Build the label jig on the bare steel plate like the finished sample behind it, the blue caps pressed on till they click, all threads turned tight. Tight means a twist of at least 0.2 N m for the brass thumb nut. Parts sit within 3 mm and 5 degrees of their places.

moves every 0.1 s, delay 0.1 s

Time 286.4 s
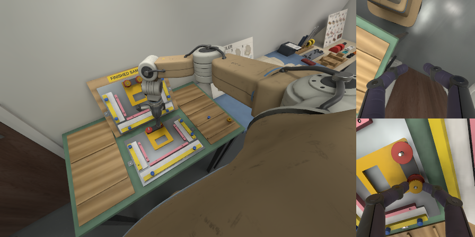C552 R475646357500600500488500599019t500482646i500518646e524558347 L398622233500600500457500410026t500521646i500479647e376525192 E457552

hold
R501498499500493500500t500512495i500483493
R501498499500484500500t500504498i500494498
R501498499500465501500t500499500i500501500
R501498499500449501500t500497500i500503500e497491501
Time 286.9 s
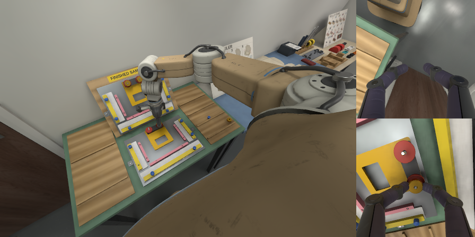C552 R475646357500600500473500596021t500481646i500519646e523558347 L398622233500600500457500410026t500521646i500479647e376525192 E457552

R501499499501441500500t500496500i500504500
R501499499501439500500
R502499499500438500500e494487501
R502498499500437500500t500499500
R501497500500437500500i500501500
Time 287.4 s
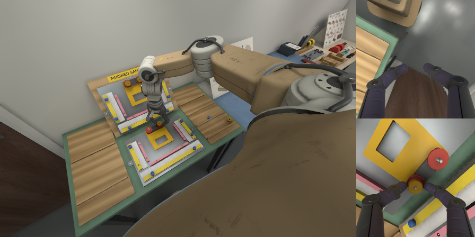C552 R475646357500600500401500513029t500477646i500523646e522551348 L398622233500600500457500410026t500521646i500479647e376525192 E457552

R501498499500438500500t500499500
R501498499500437500500
R501499499500437500500
R501498500500439500500
R501498499500439501500e492486498
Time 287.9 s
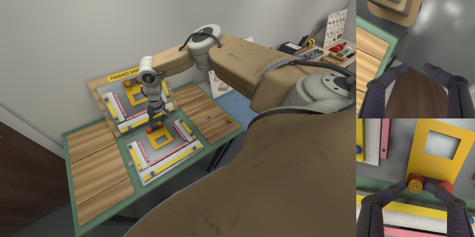C552 R475646357500600500435500424031t500476646i500523646e521547348 L398622233500600500457500410026t500521646i500479647e376525192 E457552

R501498499500438501500
R501498499501438500500e495493497
R502499499501439500500
R502499499500437500500e496501499
R501498500500437500500e498500498
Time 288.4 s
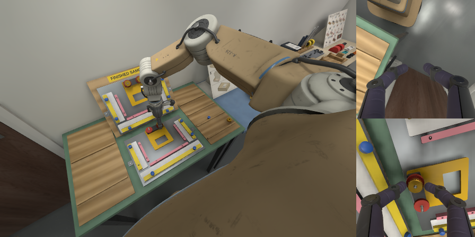C552 R475646357500600500548500413031t500476646i500523646e518542347 L398622233500600500457500410026t500521646i500479647e376525192 E457552

R501499499500438500500e499502498
R501499499500438500500e498502498
R501499499500441500500
R501498499500462501500
R501498499500486501500
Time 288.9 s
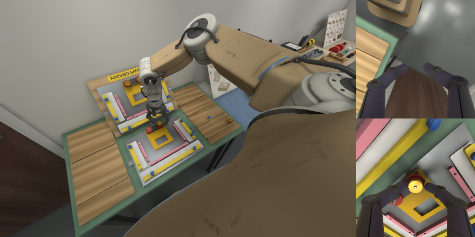C552 R475645357500600500599500488031t500476646i500523646e518541347 L398622233500600500457500410026t500521646i500479647e376525192 E457552

hold
R502499500500500500500
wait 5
R501499499
hold
hold
hold
R501499499501501500500t500505500i500495500
R501499500501502500500
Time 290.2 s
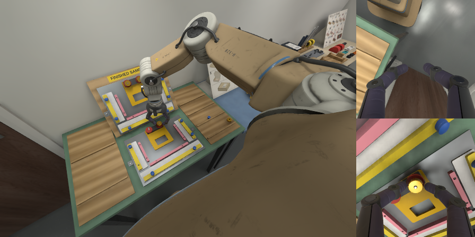C552 R475645357500600500600500493031t500476646i500523646e518541347 L398622233500600500457500410026t500521646i500479647e376525192 E457552

hold
R501498499500502500500t500501500i500499500
R501498499500504500500t500510497i500485495
R502499499500510500500t500519492i500471487
R502499499500529500500t500526487i500462479
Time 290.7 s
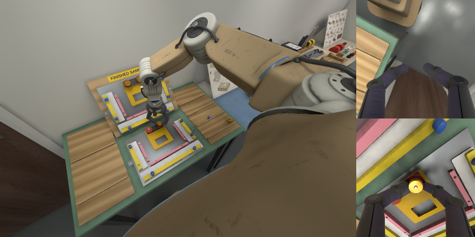C552 R475646357500600500599500485021t500481646i500519646e518541347 L398622233500600500457500410026t500521646i500479647e376525192 E457552

R501498499500549500500i500464480
R501498500500560500500t500526487i500464480
R501498500500562500500
R501498499501562500500t500525488
R501498499501561500500
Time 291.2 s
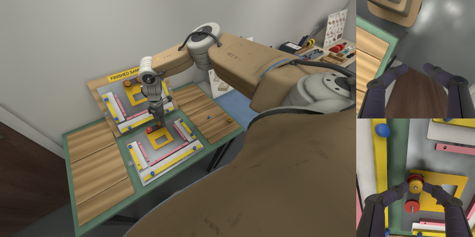C552 R475646357500600500552500414019t500482645i500518646e520546348 L398622233500600500457500410026t500521646i500479647e376525192 E457552

R501498499500561501500
R501498499500562501500
R501498499500563501500
R501498499500562500500
R501498499500562500500
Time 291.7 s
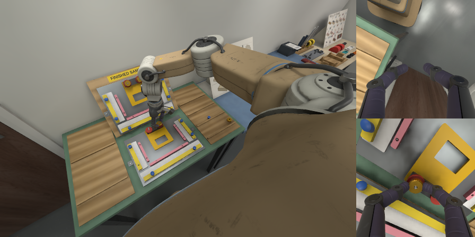C552 R475646357500600501448500415019t500482645i500518646e523552348 L398622233500600500457500410026t500521646i500479647e376525192 E457552

R501498499500562500500
R501498499500562501500e498502499
R501498499500562501500e497497500
R501498499500562500500
R501498499500563500500e497501498
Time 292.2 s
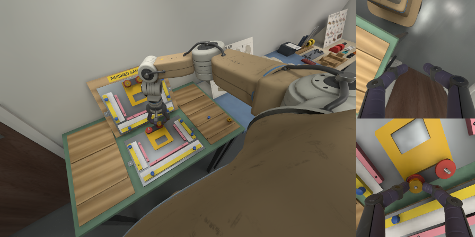C552 R475646357500600500400500506019t500482645i500517646e523555347 L398622233500600500457500410026t500521646i500479647e376525192 E457552

R501498499500563500500e497501498
R501498499500558500500e497497499
R501498499500537500500
R501498499501516500500
hold
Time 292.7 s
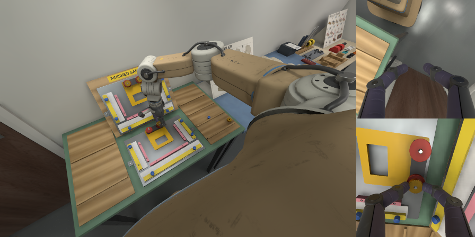C552 R475646357500600501442500581018t500482645i500517646e523555347 L398622233500600500457500410026t500521646i500479647e376525192 E457552

hold
R501498500500512501500
R501498500500522501500
R501499500500519500500
R501498499
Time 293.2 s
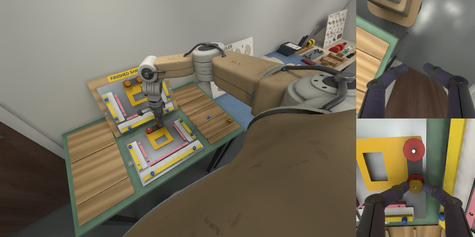C552 R475646357500600501459499591018t500482645i500517646e523557347 L398622233500600500457500410026t500521646i500479647e376525192 E457552

R501498499
hold
R501498499500503500500
R501498499500512500500
R501499499500521501500
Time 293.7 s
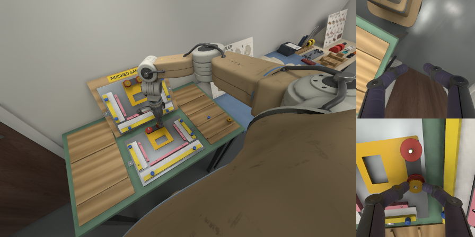C552 R475646357500600501466500594018t500482645i500517646e523557347 L398622233500600500457500410026t500521646i500479647e376525192 E457552

R501499499500517501500
R501498499500508500500
hold
hold
R501498500500513500500
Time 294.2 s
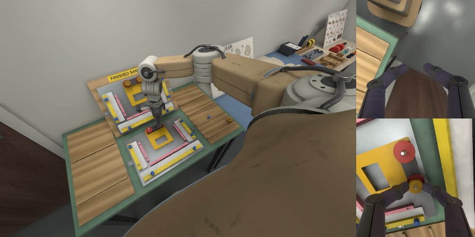C552 R475646357500600500479500598019t500482645i500517646e523558347 L398622233500600500457500410026t500521646i500479647e376525192 E457552

R501499500500523500500
R501499499500519500500
R501498499
hold
hold
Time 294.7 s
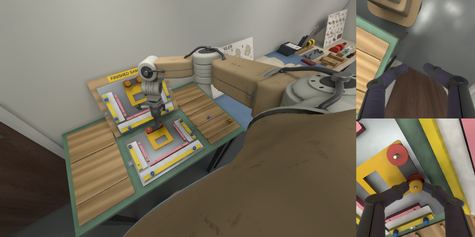C552 R475646357500600500500500600019t500482645i500518646e523559346 L398622233500600500457500410026t500521646i500479647e376525192 E457552

R501499499500500501500t500519492i500472486
Rt500507498i500490497
R501498500500500500500t500499500i500501500
R501499500500499500500t500497500i500503500
R501499499500497500500t500497500i500503500
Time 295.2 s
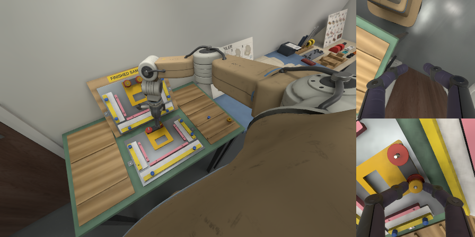C552 R475646357500600500498500600022t500480646i500519646e524559347 L398622233500600500457500410026t500521646i500479647e376525192 E457552

R502499499500492500500
R502498499500477500500
R502498499500463500500t500499500i500502500e495491501
R501498499501455500500i500502500
R501499499500453500500t500498500
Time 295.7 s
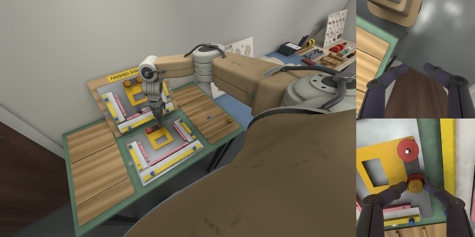C552 R475646357500600501453499589028t500477646i500522646e523556347 L398622233500600500457500410026t500521646i500479647e376525192 E457552

R501499499500453500500
R501499499500457500500i500501500
R501498500500472500500
hold
R501498499500498500500
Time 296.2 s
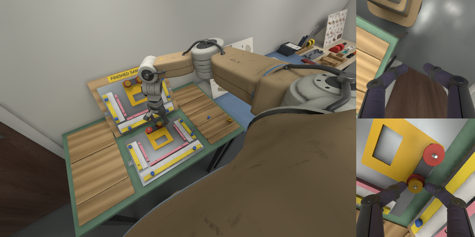C552 R475646357500600500413500548031t500476646i500524646e523554347 L398622233500600500457500410026t500521646i500479647e376525192 E457552

hold
Rt500504500i500495500
R502499499500501500500
R502499498500502500500t500504500
R501499498500502500500t500504500i500495500
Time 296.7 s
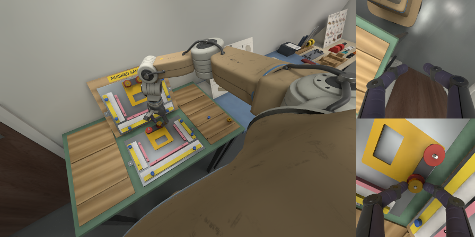C552 R475646357500600500413500549024t500479646i500520646e523554347 L398622233500600500457500410026t500521646i500479647e376525192 E457552

R501499499500502500500t500504500i500500501
R501499499500504500500t500501500i500499500
R501499499500508500500t500510496i500485494
R501499499500513500500t500519491i500470485
R501499499500515500500t500525487i500463478
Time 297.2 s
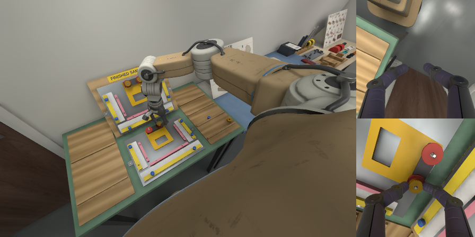C552 R475646357500600500417500556020t500481646i500518646e523554347 L398622233500600500457500410026t500521646i500479647e376525192 E457552

R501498499500511500500i500464480
Rt500525488i500463480
hold
hold
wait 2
R501497499
